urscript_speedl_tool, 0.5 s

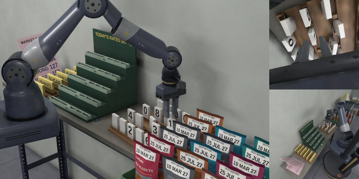R 125 661 1417, 0 100 1, -82 1 -58, 27. Base. Camera 762, -1 37 93, 100 2 0

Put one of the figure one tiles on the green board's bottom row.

speedl(in_tool([-0.001, -0.009, 0.055, 0.01, 0.02, -0.02]), a=5)
rq_move(192)
set_base([0.000, 0.000, 0.000])
